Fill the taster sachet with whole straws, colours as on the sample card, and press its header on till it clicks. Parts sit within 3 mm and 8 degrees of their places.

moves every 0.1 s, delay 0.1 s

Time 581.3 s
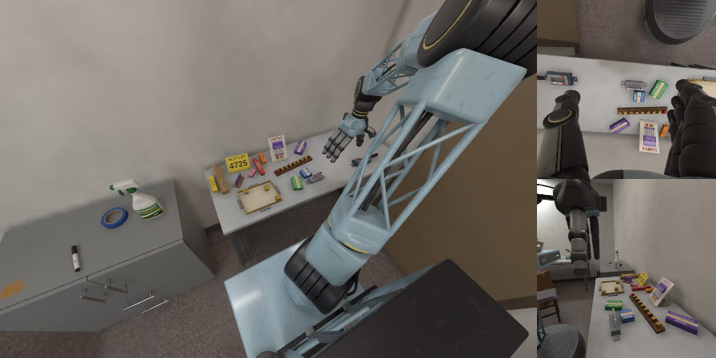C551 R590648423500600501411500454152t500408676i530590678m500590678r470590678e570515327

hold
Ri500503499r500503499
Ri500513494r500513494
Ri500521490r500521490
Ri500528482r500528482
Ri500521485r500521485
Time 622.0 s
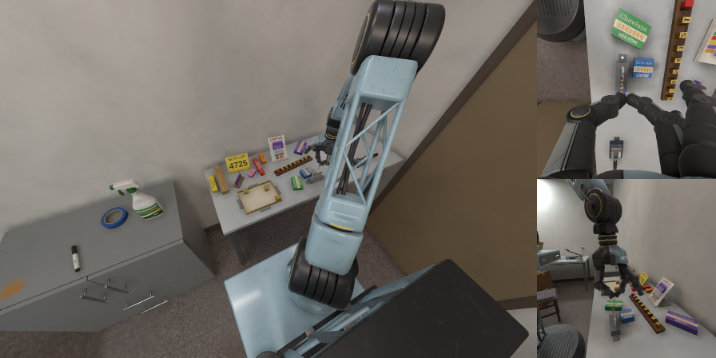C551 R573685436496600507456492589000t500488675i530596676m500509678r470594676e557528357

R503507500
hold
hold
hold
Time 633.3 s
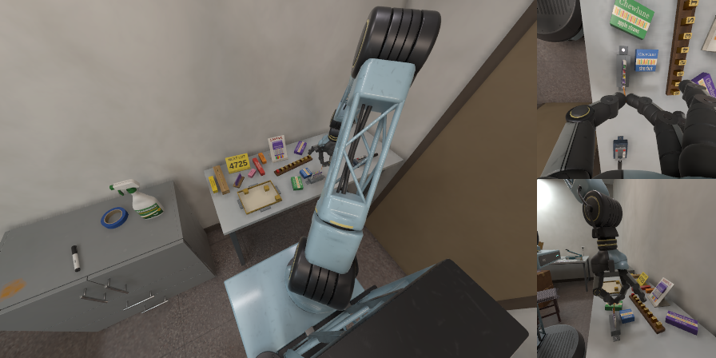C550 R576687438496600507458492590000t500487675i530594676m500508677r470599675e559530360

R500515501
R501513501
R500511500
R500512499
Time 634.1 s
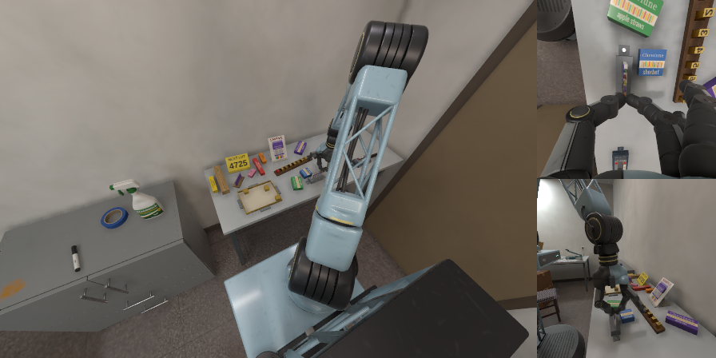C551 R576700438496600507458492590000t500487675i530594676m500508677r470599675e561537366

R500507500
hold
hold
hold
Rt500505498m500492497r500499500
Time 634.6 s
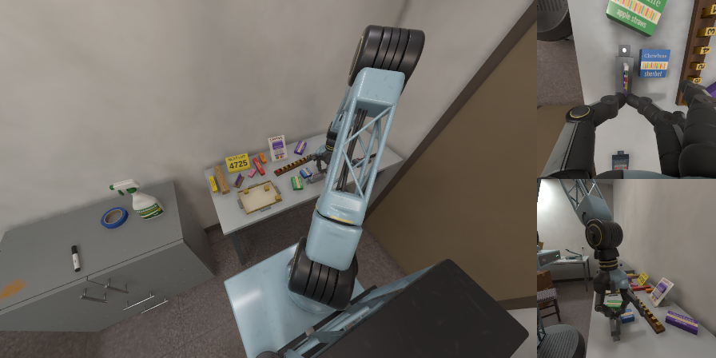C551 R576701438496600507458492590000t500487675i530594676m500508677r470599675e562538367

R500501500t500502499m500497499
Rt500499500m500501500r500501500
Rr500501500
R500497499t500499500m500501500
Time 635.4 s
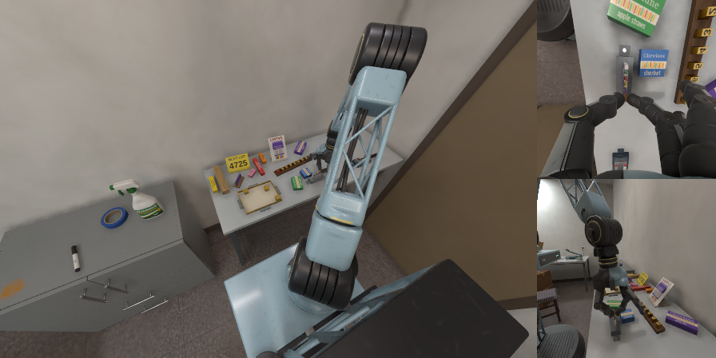C551 R576697438496600508458492590006t500483675i530596676m500513678r470600675e561536365

R482479498500495500500t500494500i500520489r500515490
R469481498500493500500t500498500i500519487r500515489
R457485498500491500500i500512491r500513490
R449489497500490500500i500509493r500510492
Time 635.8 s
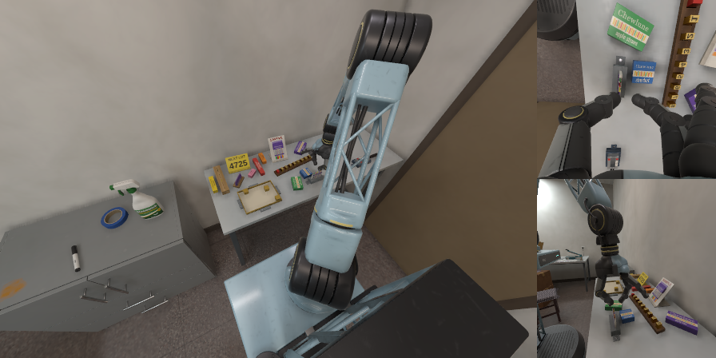C551 R565690437496600508450491586018t500478675i530618662m500519678r470618662e555530360

R447492496499490500500i500506495
R446494497500491500500r500503497
R446496497500491500500
R446497496500490500500i500503497
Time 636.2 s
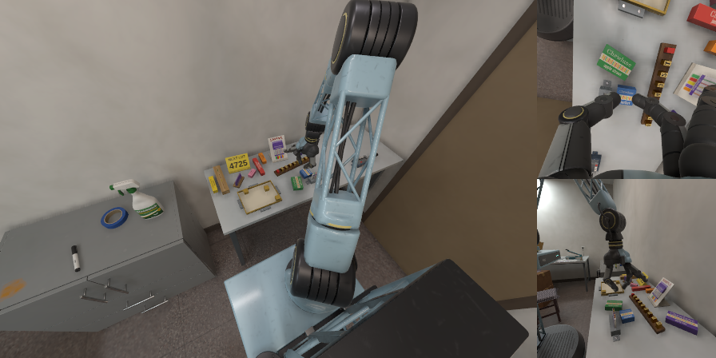C551 R543687436495600507438491578018t500478675i530621660m500520678r470624657e545527359

R446498497500490500500
R446499497500490500500
R445500497499490500500
R446501496499490500500
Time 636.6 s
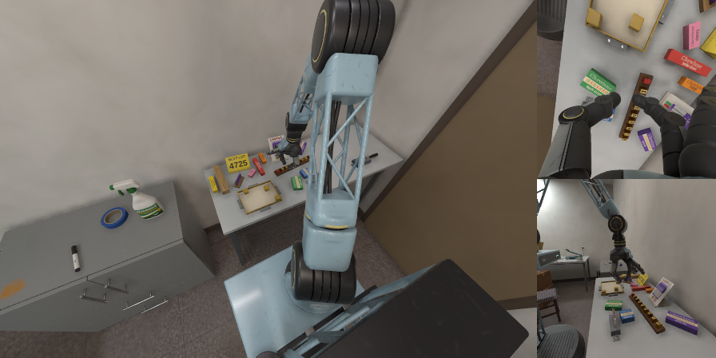C551 R520686434495600506428492569018t500478675i530622659m500520678r470624657e535526359

R446503496500491501500
R446503497500491501500
R446504497500490501500
R446505497500490500500
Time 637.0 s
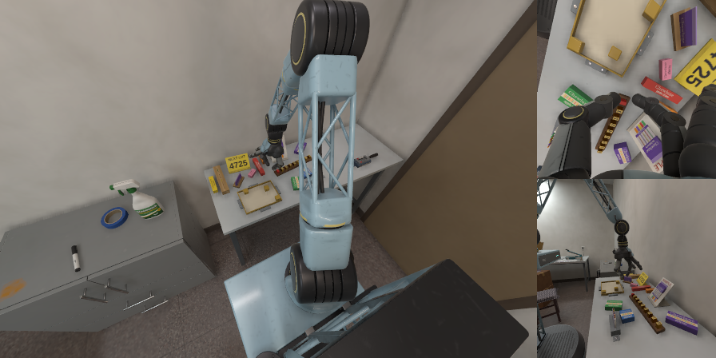C551 R497688432493600505419492558018t500478675i530622659m500520678r470624657e525528361

R447506497500490500500
R446508497500490500500
R447509497500490501500
R448512496500491501500
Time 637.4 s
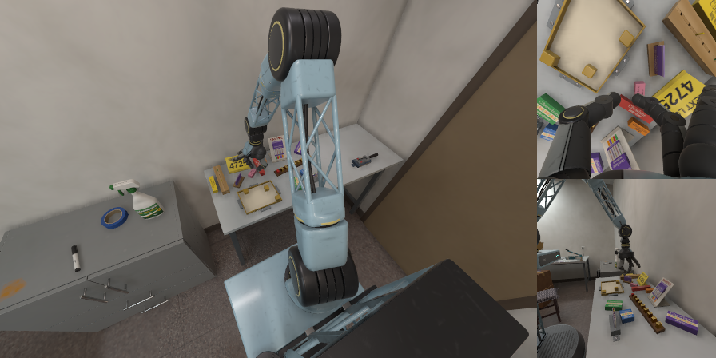C551 R475691431493600503411492546018t500478675i530622659m500520678r470624657e515532364

R451514497501491501500
R459517497501490500500
R468517498500490500500
R481516499500492501500
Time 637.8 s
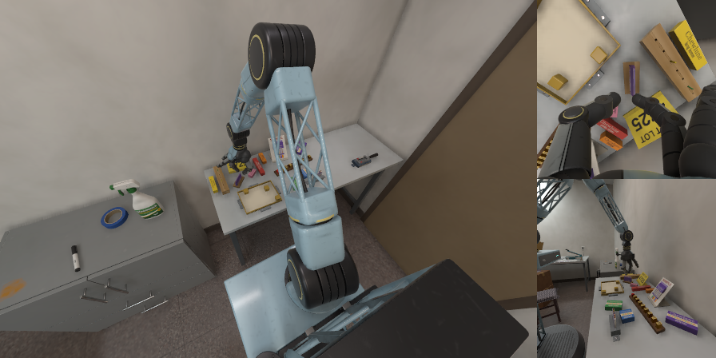C551 R458698430493600503406492533018t500478675i530622659m500520678r470624657e505538368

R491512500500494501500
R498507500
hold
hold
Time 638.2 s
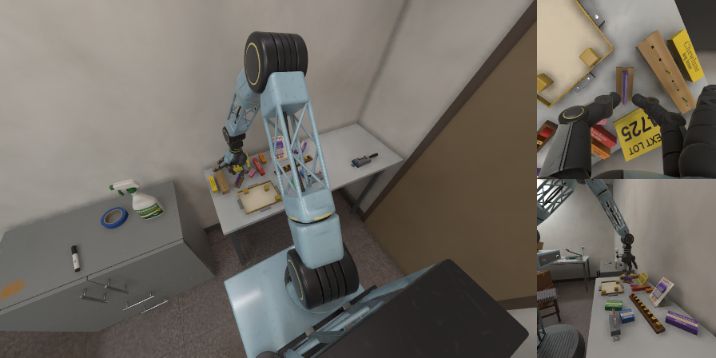C551 R455701430492600502404492528018t500478675i530622659m500520678r470624657e504541370

hold
R500507499t500502500i500502498m500497500
R499515499t500504500m500495500
R499518500
R500514500t500504500m500495500
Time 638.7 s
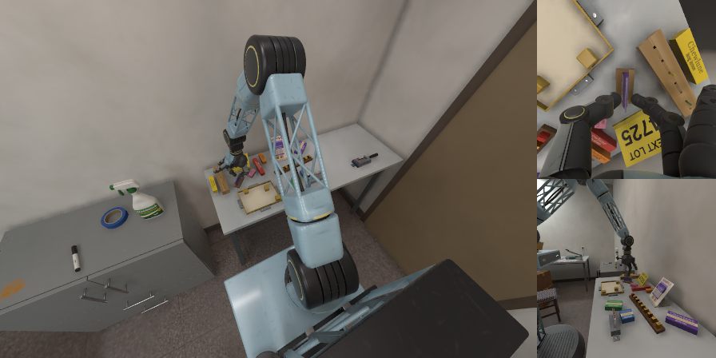C551 R455706429492600502404492528012t500481675i530622660m500516678r470624657e503544373

R500507500t500504500m500495500
Rm500495500
R499497500t500504501m500495500
R500493500t500504501m500495500
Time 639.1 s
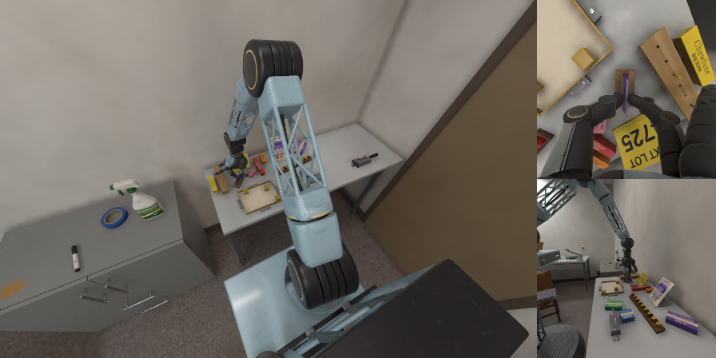C551 R455707429492600502404492528003t500484675i530621660m500511678r470624657e503545373

R500488500t500504500m500496500
R501484500t500502500m500499500
R505479500500502500500t500504498i500502498m500493497r500499501
R512475500500505500500t500508496i500499501m500487493r500497503
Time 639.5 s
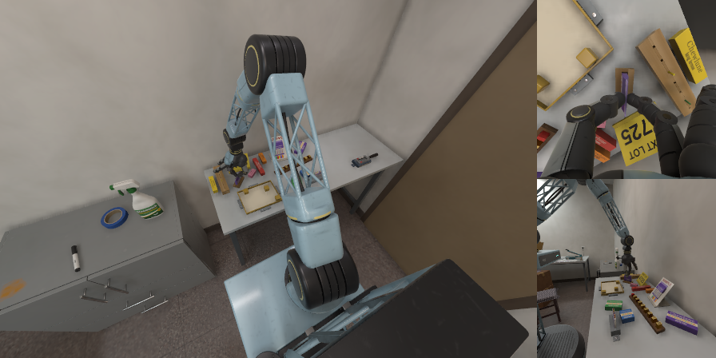C551 R456701430492600502405491529000t500486676i530621660m500509679r470624657e505541370

R525473501500507500500t500511495i500495504m500482491r500493505
R536473502500509500500i500492506r500492506
R545477502500510500500t500511495i500491507r500492506
R549481502500510500500i500492506r500492505
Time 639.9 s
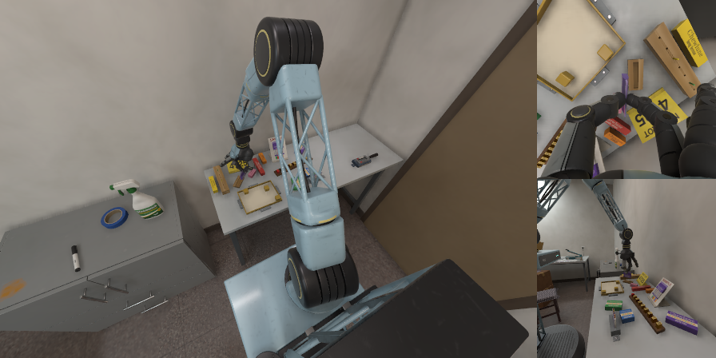C551 R469690430492600504409491540000t500487675i530614666m500508678r470616663e513532364

R551485502499509500500i500492505r500492505
R552486502499509500500i500496502r500492505
R553489502499510499500
R553490502500510499500t500510496i500496502r500495503
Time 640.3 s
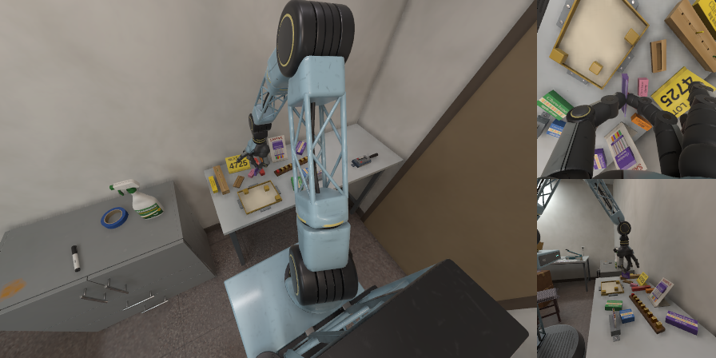C551 R488685431492600504414491551000t500488675i530607671m500508678r470608668e521528360

R553492502500510499500i500493504r500495503
R553492503500510500500
R553494502500509500500i500494503r500496503
R553495502500509500500i500496502r500496503
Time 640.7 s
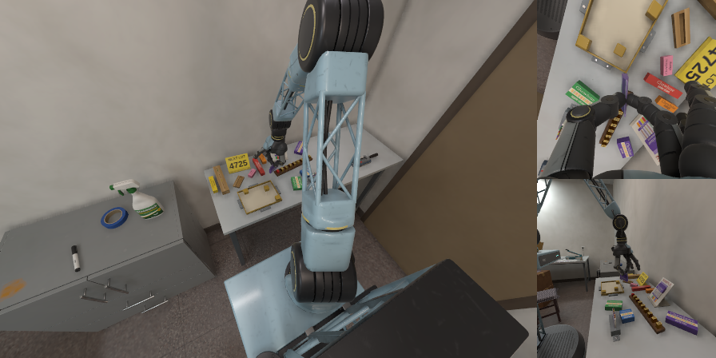C551 R513682432493600506423491564000t500488675i530601674m500508678r470603671e533524355

R553496502500510500500i500496501r500496503
R553497503500510499500i500496501r500494503
R554499502500510499500i500497501r500494503
R553500502500510500500
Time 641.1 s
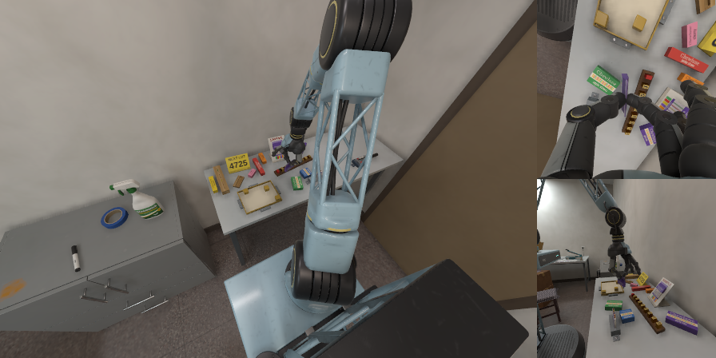C551 R535680433494600507433491574000t500488675i530595676m500508678r470597675e542523354

R553501502500510500500
R553503503500509499500
R552505502499509499500
R549508502500510500500
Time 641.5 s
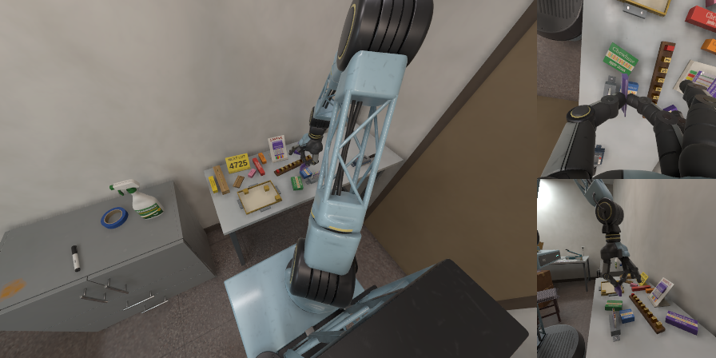C551 R556682435495600507444492582000t500488675i530595676m500508678r470595676e551525354

R543510502500510500500
R533513501500509499500
R519513501500508499500
R510511500500506499500
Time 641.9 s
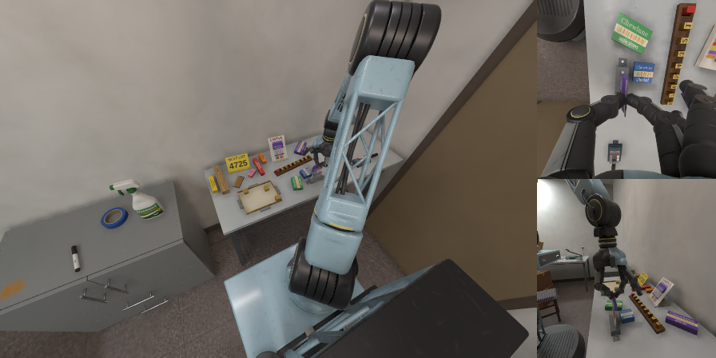C551 R571686435496600507455492589000t500488675i530595676m500508678r470595676e556528358

R504506500500504500500
hold
hold
hold
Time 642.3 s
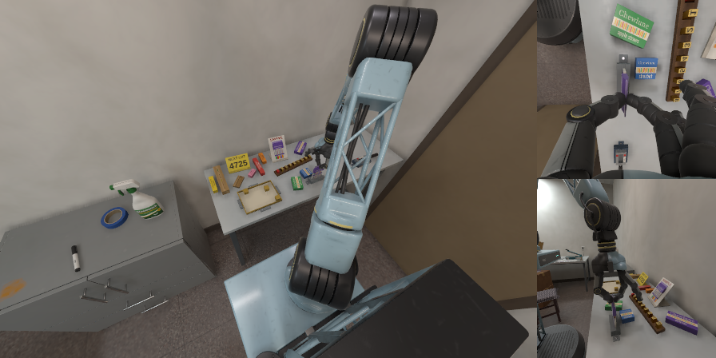C551 R572688435496600507458492591000t500488675i530595676m500508678r470595676e557529359

hold
R499502500502499500500
R499504499503499500500
R499507499503500500500
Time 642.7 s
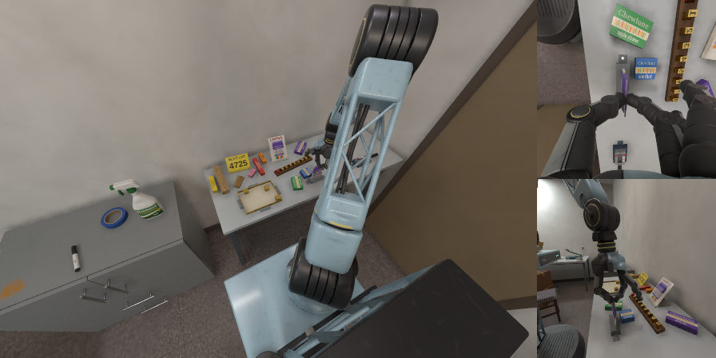C551 R571689435496599509458490590000t500488675i530595676m500508678r470595676e557529359

R500508500
R500509500
R500508500
R500506499
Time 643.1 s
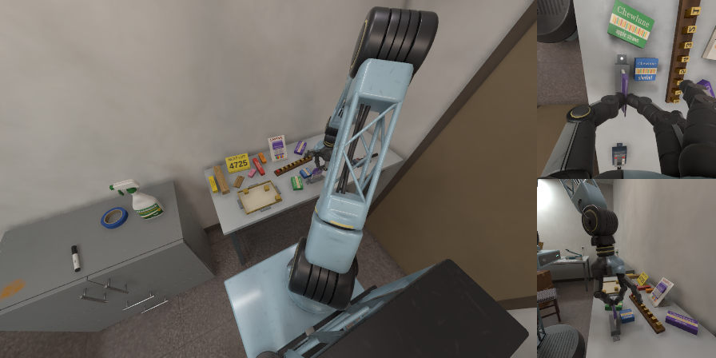C551 R571692435496599511458489590000t500488675i530595676m500508678r470595676e558531360

R500505500
R500506500
R500508500
R500509500
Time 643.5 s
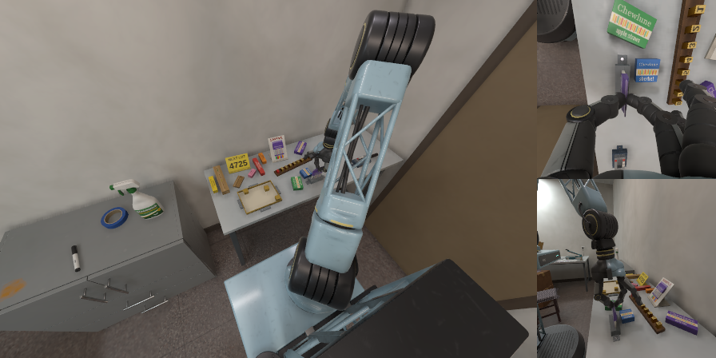C551 R571695435496599511458489590000t500488675i530595676m500508677r470595676e559532362

R500510499
R500512499
R500514499
R500514500
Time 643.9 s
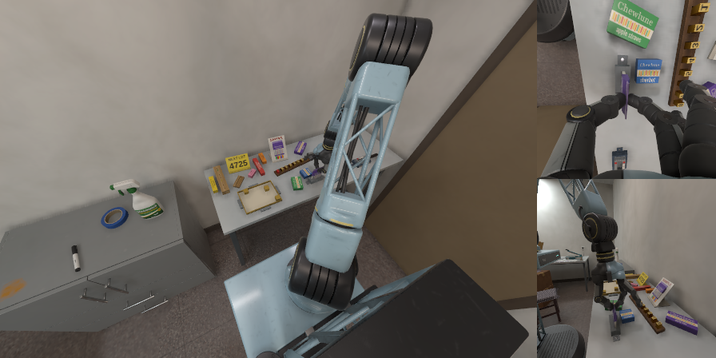C550 R571697436496599511458488590000t500488675i530595676m500510678r470595676e559533363

R499514499
R499513499
R500511499
R500505499
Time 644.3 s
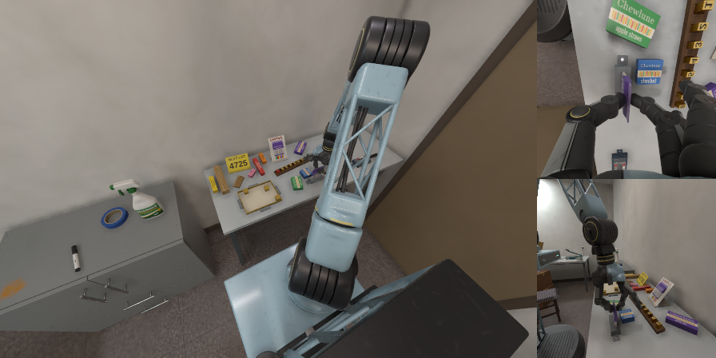C550 R571698436496599511458488590002t500488675i530595676m500513679r470595676e560534364

R500499499
R499495500
R499491500
R500490500
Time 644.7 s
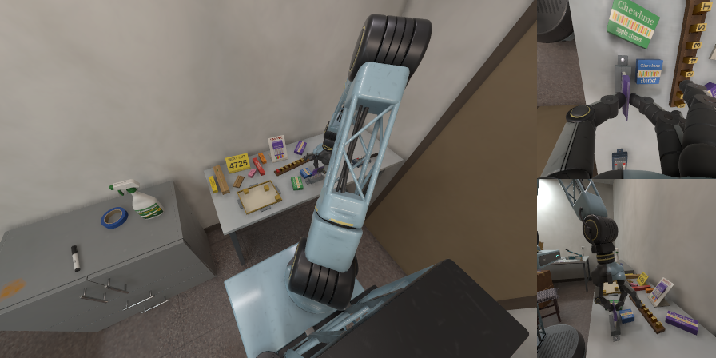C551 R571696435496599511458489590000t500487675i530595676m500510678r470595676e559533362

R500491499t500511495i500499500m500482492
R500494500
R500495500
hold
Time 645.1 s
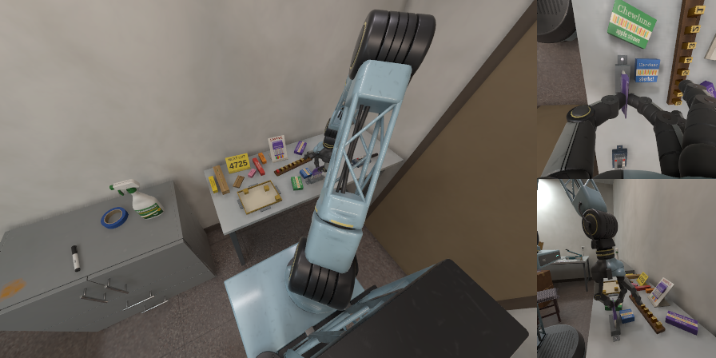C551 R571693435496599511458489590000t500488675i530594676m500508678r470595676e559531361

hold
hold
hold
hold
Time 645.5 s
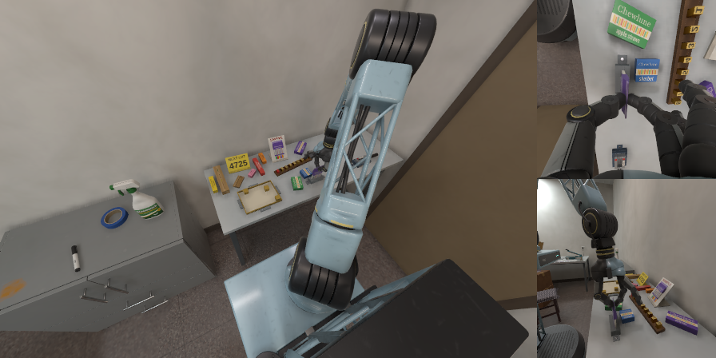C551 R571693435496599511458489590000t500488675i530594676m500508678r470595676e558531360

hold
hold
R500498500
R500497500
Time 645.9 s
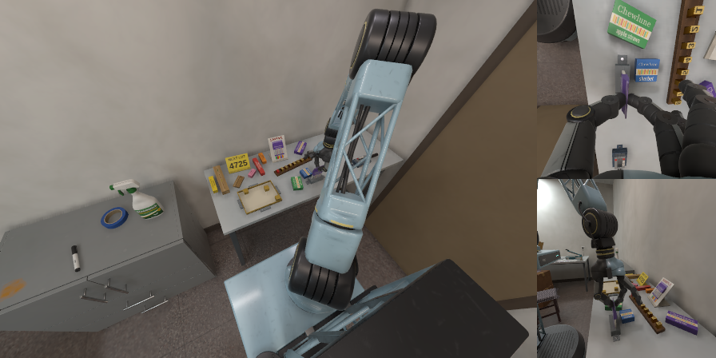C551 R571693435496599511458489590000t500488675i530594676m500508678r470595676e558531360

R500500500
R500505500
R500508500
R500508500
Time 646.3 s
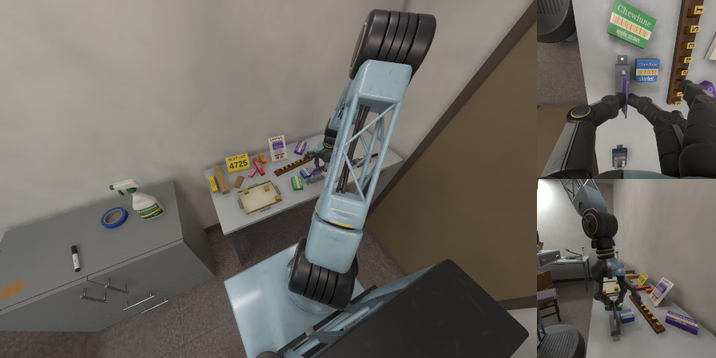C551 R571694435496599511458489590000t500488675i530594676m500508678r470595676e559532361

R500508500
R500508500t500511495m500484493
R500510500
R500514499
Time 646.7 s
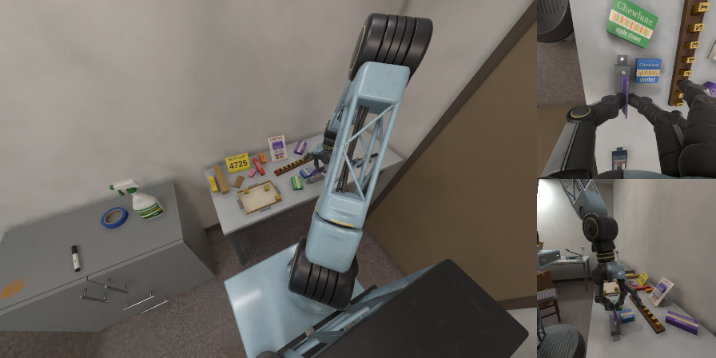C550 R571697436496599511458488590000t500489674i530594676m500510678r470595676e559533363

R500516499
R499517499t500508497m500479490
R499515499
hold
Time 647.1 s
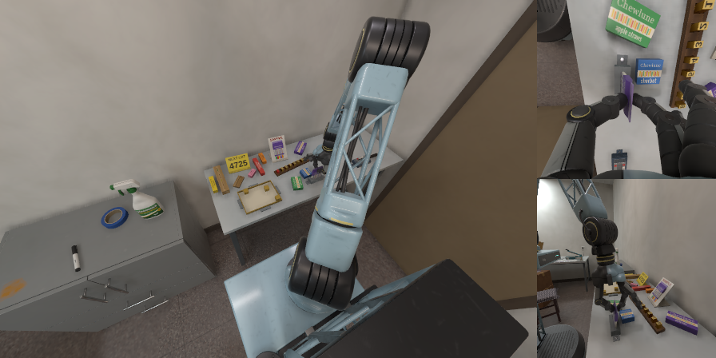C550 R572699436496599512458488590001t500491673i530594676m500515679r470595676e560535365

R499507498
R499501498
R499495499
R499490499
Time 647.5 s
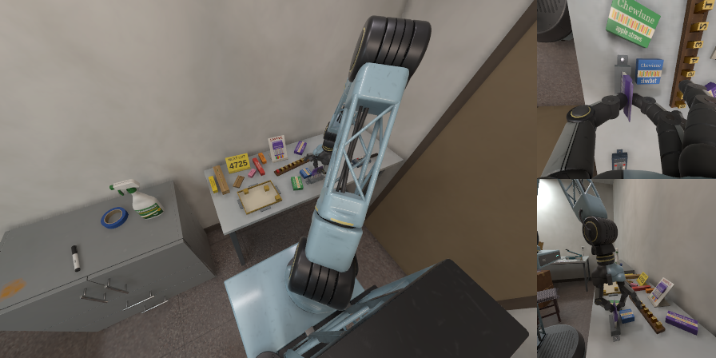C551 R571698435496599511458488590001t500489674i530594676m500514679r470595676e560534363

R500488500
R500490500
R500493500
R500495500m500478490
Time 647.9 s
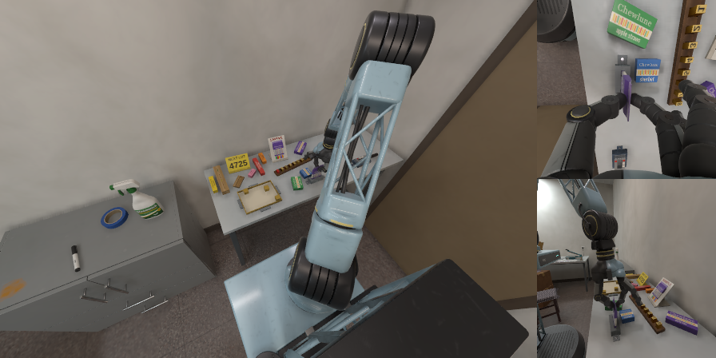C551 R571694435496599511458489590001t500489675i530594676m500514679r470595676e559532361

hold
hold
hold
hold
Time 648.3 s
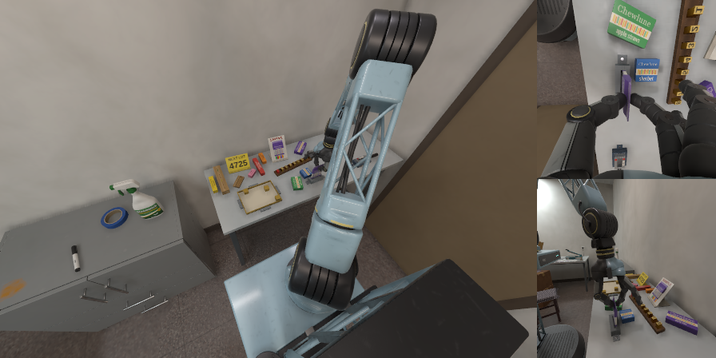C551 R571693435496599511458489590002t500489675i530594676m500514679r470595676e559531360

hold
hold
hold
hold
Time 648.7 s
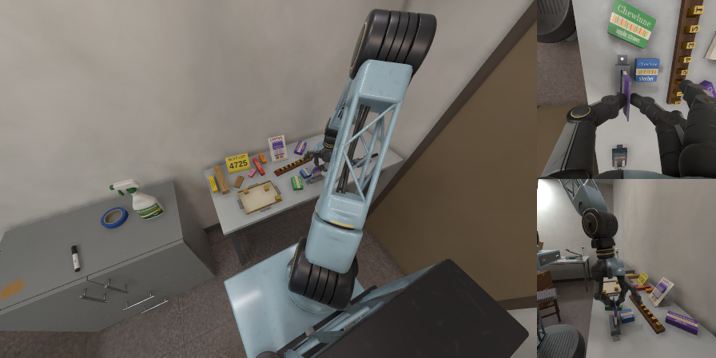C551 R571693435496599511458489590002t500489675i530594676m500514679r470595676e559531361

hold
hold
hold
hold
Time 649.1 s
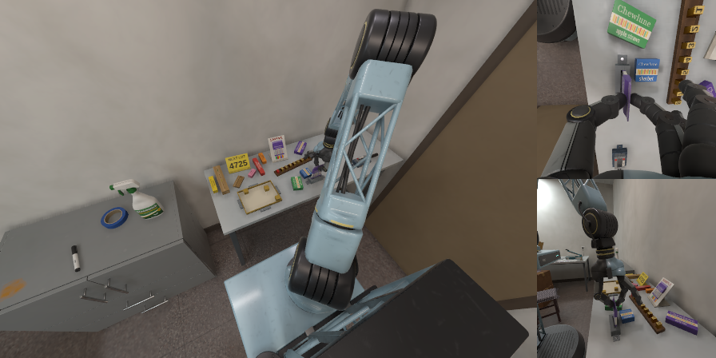C551 R571693435496599511458489590002t500489675i530594676m500514679r470595676e559531361

hold
hold
hold
hold
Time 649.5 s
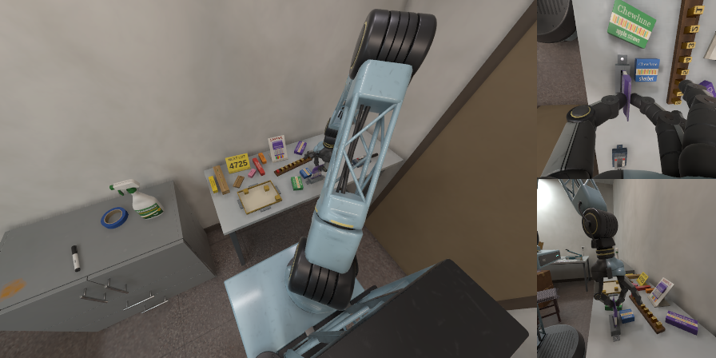C551 R571693435496599511458489590002t500489675i530594676m500514679r470595676e559531361

Rt500510496m500479491
hold
hold
R501500499
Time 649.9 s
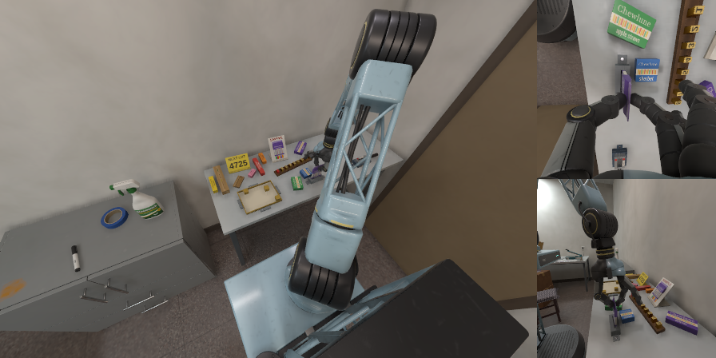C551 R571693435496599511458489590002t500489675i530594676m500514680r470595676e559531361

R502501498
R502502498500499500500
R501503499
R500504500
